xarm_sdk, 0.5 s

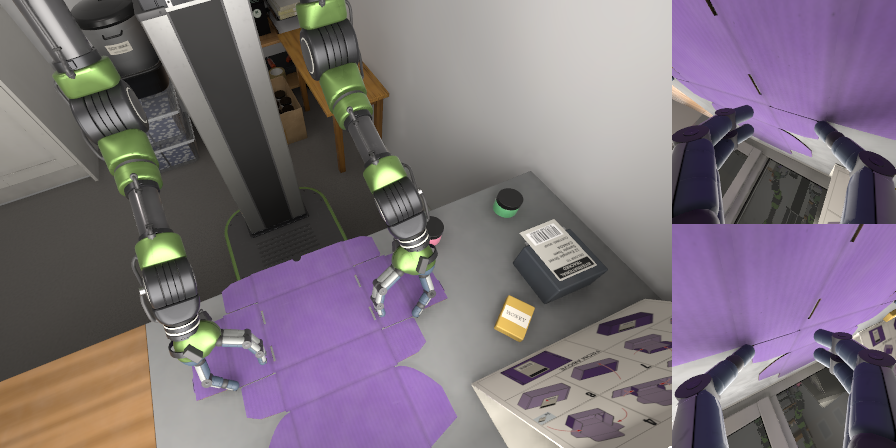R 620 -169 33, 52 48 -71, -25 88 41, 65, tips 0 -42 146, 12 41 147, -12 41 147. L 634 163 33, 48 -52 -71, 33 85 -40, 67, tips 0 43 145, 12 -41 147, -12 -41 147. Base. Camera 847 -5 753, -54 15 -83, 38 92 -8
right.set_servo_cartesian([620.0, -168.9, 33.2, 150.2, 35.3, 177.6])
right.set_gripper_position(439)
right.move_thumb(0.0, -41.6, 145.6)
right.move_index(11.5, 40.6, 146.8)
right.move_middle(-11.5, 40.6, 146.8)
left.set_servo_cartesian([633.8, 163.1, 33.3, -150.4, 35.6, 177.2])
left.set_gripper_position(452)
left.move_thumb(0.0, 43.0, 145.0)
left.move_index(11.5, -41.2, 146.7)
left.move_middle(-11.5, -41.2, 146.7)
base.move(0.0, 0.0, 0.0)

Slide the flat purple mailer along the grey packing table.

right.set_servo_cartesian([534.2, -190.4, 31.7, 149.6, 34.8, 177.9])
right.set_gripper_position(446)
right.move_thumb(0.0, -42.6, 145.8)
right.move_index(11.5, 41.0, 146.8)
right.move_middle(-11.5, 41.0, 146.8)
left.set_servo_cartesian([544.9, 140.9, 31.5, -149.8, 35.0, 178.1])
left.set_gripper_position(441)
left.move_thumb(0.0, 41.4, 146.0)
left.move_index(11.5, -41.1, 146.9)
left.move_middle(-11.5, -41.1, 146.9)
